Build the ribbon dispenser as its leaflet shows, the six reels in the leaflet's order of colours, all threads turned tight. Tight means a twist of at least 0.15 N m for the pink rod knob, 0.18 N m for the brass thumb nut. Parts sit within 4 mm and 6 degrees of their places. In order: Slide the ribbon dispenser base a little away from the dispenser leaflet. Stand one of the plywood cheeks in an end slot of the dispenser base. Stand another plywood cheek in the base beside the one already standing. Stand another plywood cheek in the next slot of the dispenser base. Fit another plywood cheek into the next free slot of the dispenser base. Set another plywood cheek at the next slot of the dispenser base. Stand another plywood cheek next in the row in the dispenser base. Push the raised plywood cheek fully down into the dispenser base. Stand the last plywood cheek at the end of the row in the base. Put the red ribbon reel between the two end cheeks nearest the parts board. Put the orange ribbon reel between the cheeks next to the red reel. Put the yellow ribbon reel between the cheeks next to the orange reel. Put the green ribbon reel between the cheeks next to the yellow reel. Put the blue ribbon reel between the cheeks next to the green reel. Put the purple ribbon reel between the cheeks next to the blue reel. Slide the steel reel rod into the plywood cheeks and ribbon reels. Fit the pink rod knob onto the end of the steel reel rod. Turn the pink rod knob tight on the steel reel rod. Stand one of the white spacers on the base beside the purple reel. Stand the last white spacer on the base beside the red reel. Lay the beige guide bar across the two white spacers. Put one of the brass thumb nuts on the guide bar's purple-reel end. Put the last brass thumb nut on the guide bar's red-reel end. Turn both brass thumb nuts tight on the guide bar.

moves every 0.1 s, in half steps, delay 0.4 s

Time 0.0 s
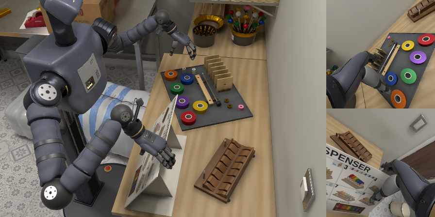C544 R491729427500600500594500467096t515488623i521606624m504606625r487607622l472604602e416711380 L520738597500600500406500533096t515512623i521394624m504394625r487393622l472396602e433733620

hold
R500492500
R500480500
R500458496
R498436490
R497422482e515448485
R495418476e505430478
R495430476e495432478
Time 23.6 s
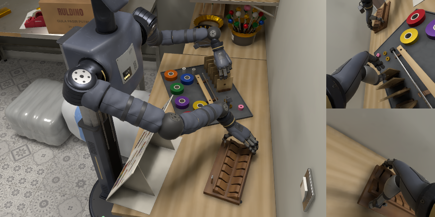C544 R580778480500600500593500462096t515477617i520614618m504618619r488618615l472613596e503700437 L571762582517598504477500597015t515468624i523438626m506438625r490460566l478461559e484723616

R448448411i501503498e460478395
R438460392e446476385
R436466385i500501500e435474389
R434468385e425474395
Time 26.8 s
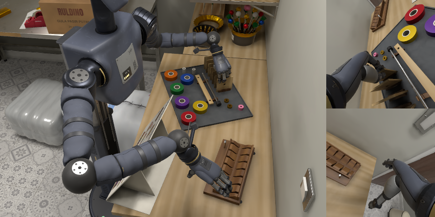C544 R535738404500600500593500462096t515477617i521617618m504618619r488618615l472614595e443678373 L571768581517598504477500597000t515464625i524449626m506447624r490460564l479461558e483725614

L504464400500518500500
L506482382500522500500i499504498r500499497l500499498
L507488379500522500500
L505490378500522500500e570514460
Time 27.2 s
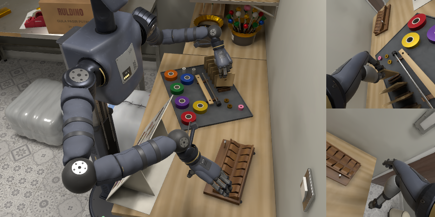C544 R535738404500600500593500462096t515477617i521617618m504618619r488618615l472614595e443678373 L571756577517598504480500598000t514463625i523449626m506446625r490460561l479461555e485722616

L503488378498522500500t504484494i499504498r499499498l500499498e571520446
L505488376498522500500e572520436
L505488376498522500500e570518427
L505490378498522502500r500498499l500499499e567518419
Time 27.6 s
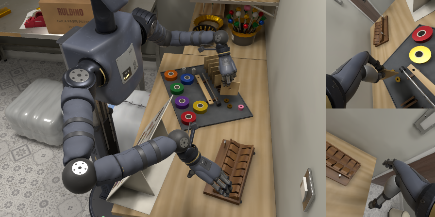C544 R535738404500600500593500462096t515477617i521617618m504618619r488618615l472614595e443678373 L572752552517598502495499600000t514463625i523449626m506446625r490459558l479460553e498722614

L505490378498522500500e563516412
L505488378498522500500e560512407
L505488378498522500500e555504402
L505488378498522500500e551498399
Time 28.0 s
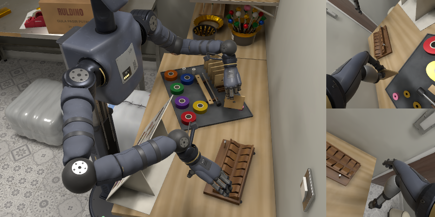C544 R535738404500600500593500462096t515477617i521617618m504618619r488618615l472614595e443678373 L573750526517598499511499599000t514463624i523449626m506446625r490458556l478459551e513726601

L504494384500522500500e543494401
L503514406500518500500
L502534435498512500500
L501540467
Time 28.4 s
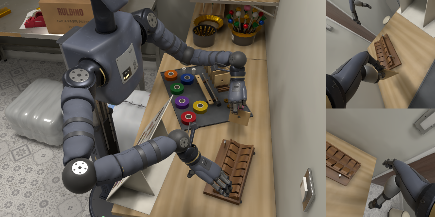C544 R535738404500600500593500462096t515477617i521617618m504618619r488618615l472614595e443678373 L575748499516599496528500596000t514463624i523449626m506446625r490457556l478458551e526728581

L500534492
R500498502 L500520502
hold
hold
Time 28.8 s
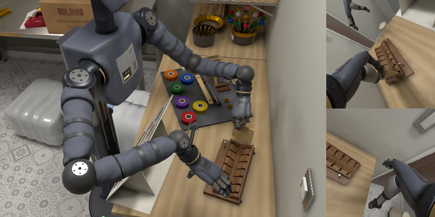C544 R535738404500600500593500462096t515477617i521617618m504618619r488618615l472614595e443678373 L575752481515599494539500592000t514463624i523449626m506446625r490457556l478458551e533727563

L500500500
hold
hold
hold
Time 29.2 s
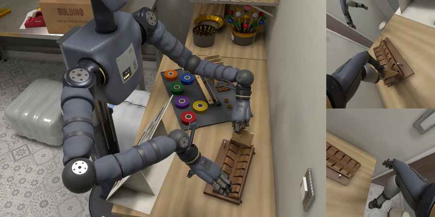C544 R535738404500600500593500462096t515477617i521617618m504618619r488618615l472614595e443678373 L575755481516599493538500592000t514463624i523449626m506446625r490457556l478458551e531729563

L500500500498496500500
L498502498497490497500
L497506497495484497500
L496508499494484499500
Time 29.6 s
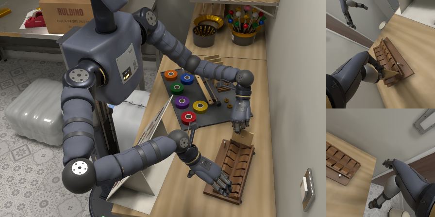C544 R535738404500600500593500462096t515477617i521617618m504618619r488618615l472614595e443678373 L575756481516599493538500592000t514463624i523449626m506446625r490457556l478458551e531729563

L498512500494488499500
L500520500496492499500
L500528498t505483494i500503498m500507496
L500530498
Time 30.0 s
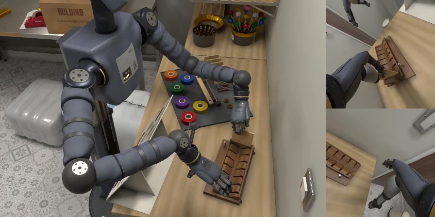C544 R535738404500600500593500462096t515477617i521617618m504618619r488618615l472614595e443678373 L575756480518598492531502595000t514463624i523449626m506446625r490457556l478458551e529730564

L500526498
L500522500t503487496i500501500m499505498
L500514502t501496499m500502499
Lt500501500i500499500m500499500
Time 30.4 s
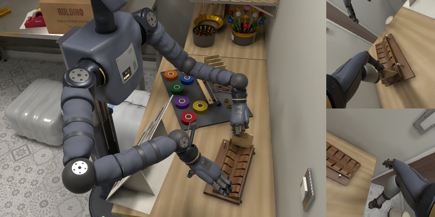C544 R535738404500600500593500462096t515477617i521617618m504618619r488618615l472614595e443678373 L575761480518598490526504596000t514463625i524449626m506447624r490457556l478458551e526733565

Lt500502500i499499500m500498500
L500498500t500503500i499496501m500497500
L500484500t500503500i501491502m500495500
L500464502t501505499i501486500m500494500r500502504l500502503
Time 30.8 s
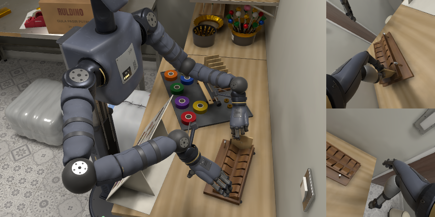C544 R535738404500600500593500462096t515477617i521617618m504618619r488618615l472614595e443678373 L575765480519598490526505596001t514464625i524448626m506446625r490457556l478458551e525733565

L498440516500496500500t501503499i500489499l500501503
L497428540500494500500t501500500i500494499r500502507l501502506
L497448579502490500500i500499499m500499501r500500504l501501503
L493478613502486502500r500500503l501502503e471498586
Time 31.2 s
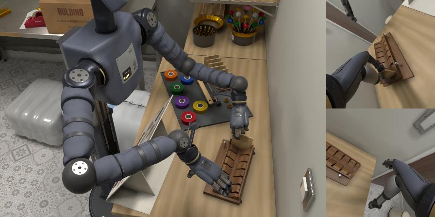C544 R535738404500600500593500462096t515477617i521617618m504618619r488618615l472614595e443678373 L575763480519598490526504596009t514468625i523446627m506442625r490457556l478458551e525733565

L491496629502484502500r500500502l501501503e453498600
L493500632502484500500r500500502e449490601
L493502632502484500500r500500502e445482600
L493502630502482502500r500500502l500500501e442476596
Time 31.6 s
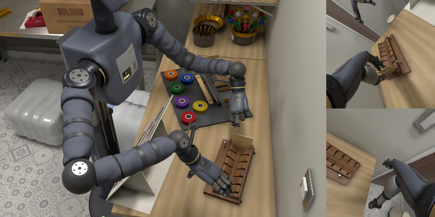C544 R535738404500600500593500462096t515477617i521617618m504618619r488618615l472614595e443678373 L574751492519598492521504598016t515469625i524438626m506438625r490459562l478460556e526731572

L493502630503482503500e439472589
L493502630504484501500r500501501e435470580
L491502631504484501500e431470569
L491502631503482503500e432474556
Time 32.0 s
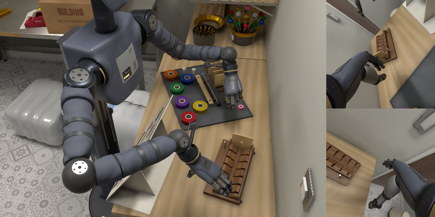C544 R535738404500600500593500462096t515477617i521617618m504618619r488618615l472614595e443678373 L573751520519598495508504600015t515468625i524438625m506438626r490459565l479461559e515729594

L493502630502482502500e435478543
L493502630502484502500e438484531
L493502632503484503500
L492508627504484501500
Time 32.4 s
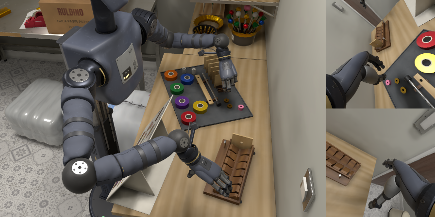C544 R535738404500600500593500462096t515477617i521617618m504618619r488618615l472614595e443678373 L571751548519598499496502600015t515468625i524438625m506438626r490460566l479461559e501723611

L493526603504486501500
L495544575502490502500
L499548541502494502500
L501542515
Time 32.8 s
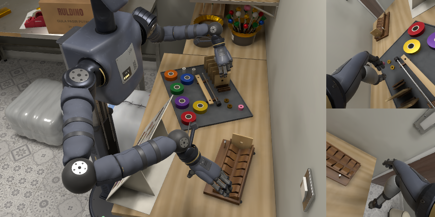C544 R535738404500600500593500462096t515477617i521617618m504618619r488618615l472614595e443678373 L570751576518598502483501599015t515468625i524438625m506438626r490460566l479461559e488719619

L500524502
hold
hold
hold
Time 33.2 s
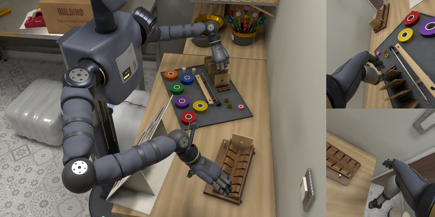C544 R535738404500600500593500462096t515477617i521617618m504618619r488618615l472614595e443678373 L569759590517598504477500597015t515468625i524438625m506438626r490460566l479461559e481719619

L500502500
hold
hold
hold
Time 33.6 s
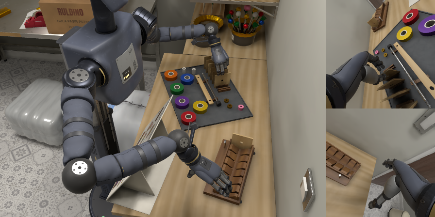C544 R535738404500600500593500462096t515477617i521617618m504618619r488618615l472614595e443678373 L569761590517598504477500597015t515468625i524438625m506438626r490460566l479461559e481720619

L498512500
L498526500t500495500i500504500m500505500
L498532500500498498500t500494500i500505500m500506500
L500530498t500494500i500505500m500506500
L500518500t500494500i500506500m500506500
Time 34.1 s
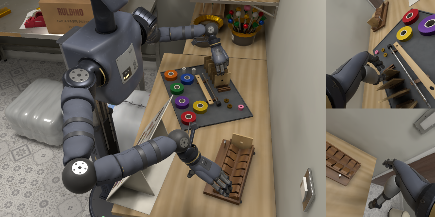C544 R535738404500600500593500462096t515477617i521617618m504618619r488618615l472614595e443678373 L569762590517598504477499597015t515468625i524438625m506438626r490460566l479461559e481720619

L500506500t500494500i500506500m500506500
Lt500499499i500506499m500501499
Lt500492497i499502499m500503498
Lt501486495i498504498m499505497r500500497l500499498
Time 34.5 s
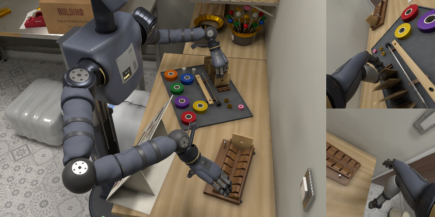C544 R535738404500600500593500462096t515477617i521617618m504618619r488618615l472614595e443678373 L569767590518598505476500597005t515463625i524443626m506444626r490460566l479461559e480722617

L500498500t502482493i498505497m499507496l501500497
L500482500i499506497m499508496r500500497l501499497
L498462498500502500500t502484494i499507497r500500497l501499497
L500438484500504500500r500500497
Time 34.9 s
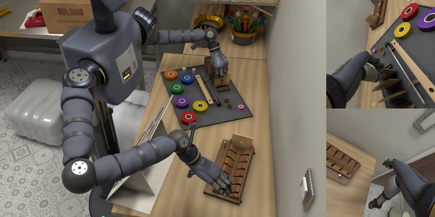C544 R535738404500600500593500462096t515477617i521617618m504618619r488618615l472614595e443678373 L569768590518598505476500597002t515463625i524446626m507446626r490460566l479461559e480722617

L501424461500506500500r500500497l500500498
L503434425500510500500r500500497l500500498
L504454392500516500500
L503466376500520502500r500499497l500499498
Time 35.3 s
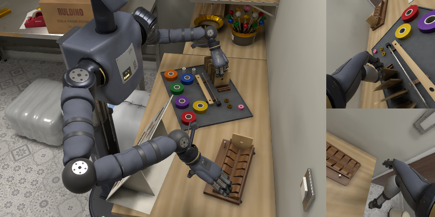C544 R535738404500600500593500462096t515477617i521617618m504618619r488618615l472614595e443678373 L569765590517598505477499597000t515461624i524445625m506446626r490460562l479460556e480721618

L502470371498520502500
L502472371498520500500
L502472371498520500500i498508497r499499499l500499499e581506467
L504470372498520500500e587512452
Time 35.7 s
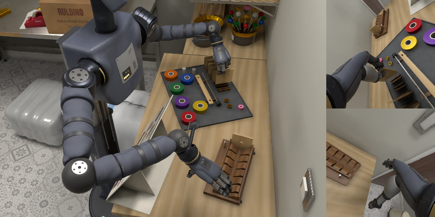C544 R535737404500600500593500462096t515477617i521617618m504618619r488618615l472614595e443678373 L569751575518598504484499599000t515461624i524445625m506446626r490460559l479460553e486719619

L505470370498520500500e586516435
L503470369498520500500r500498499e585520421
L503472369498520500500e580520407
L502472371498518500500e576518398
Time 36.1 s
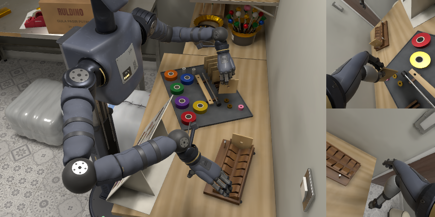C544 R535738404500600500593500462096t515477617i521617618m504618619r488618615l472614595e443678373 L569745548518598501499499600000t515461624i524445625m506446626r490459557l479459552e503718615

L502470371498518500500e570510391
L502472371498520500500
L504478372498520500500
L502498380498518500500
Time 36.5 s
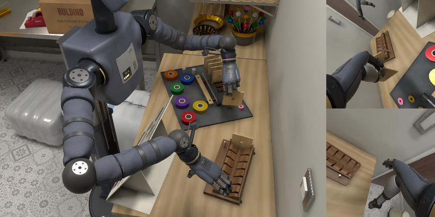C544 R535738404500600500593500462096t515477617i521617618m504618619r488618615l472614595e443678373 L570739520517598498514499599000t515461624i524445625m506446626r490457556l478458551e521722599

L502518392498516500500
L500540418498512500500
L500556445500508500500
L501570469498506500500
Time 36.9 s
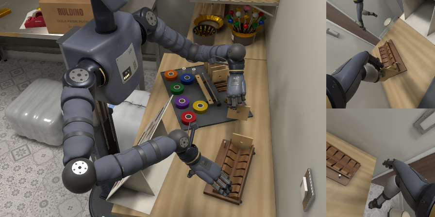C544 R535738404500600500593500462096t515477617i521617618m504618619r488618615l472614595e443678373 L571734493517598496528500596000t515461624i524445625m506446626r490457556l478458551e535722575

L502574484
L500562492
L499544496
L500524500500500498500
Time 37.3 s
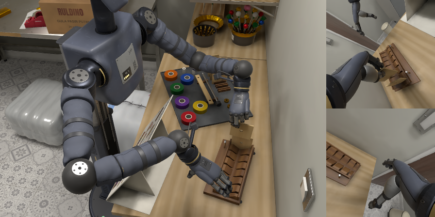C544 R535738404500600500593500462096t515477617i521617618m504618619r488618615l472614595e443678373 L571741474516599494537499593000t515461624i524445625m506446626r490457556l478458551e537723560

hold
L500500502
hold
hold
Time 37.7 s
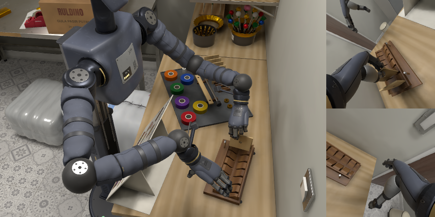C544 R535738404500600500593500462096t515477617i521617618m504618619r488618615l472614595e443678373 L571754471516598493538500592000t515461624i524445625m506446626r490457556l478458551e534726559

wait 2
L498504502496504499500
L497510503492506498500
L499518504492504498500
L500522502
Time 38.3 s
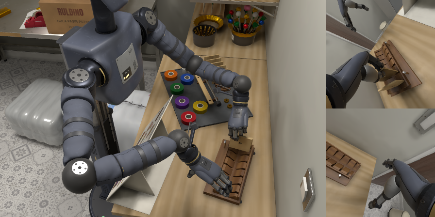C544 R535738404500600500593500462096t515477617i521617618m504618619r488618615l472614595e443678373 L571755471517598493538500592000t515461624i524445625m506446626r490457556l478458551e534727559

L500528500
L500530498
L500526498
L502520500t501489497i499506498m500507497
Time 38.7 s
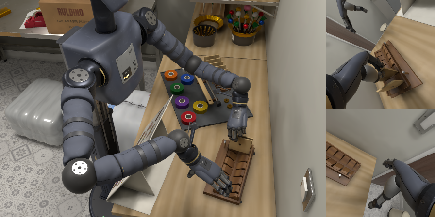C544 R535738404500600500593500462096t515477617i521617618m504618619r488618615l472614595e443678373 L571758472517598489541503591000t515461624i524445625m506446626r490457556l478458551e532728561

L500512500498500500500t500496499i499502499m500502499
Lt500501500i500499500m500499500
Lt500502500i500497500m499498500
L500498500t500503500i500497500m500497500
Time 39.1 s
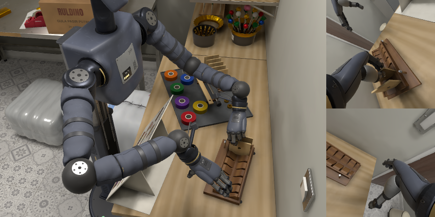C544 R535738404500600500593500462096t515477617i521617618m504618619r488618615l472614595e443678373 L571764472517598489541503591000t515461624i524445625m506446626r490457556l478458551e530729561

L500486500t500504500i500496500m500496500
L502466502t500505500i500495500m500494500r500502504l501502502
L501442515r500501503l500502505
L499430531502496500500m500498500r500502507l500501504
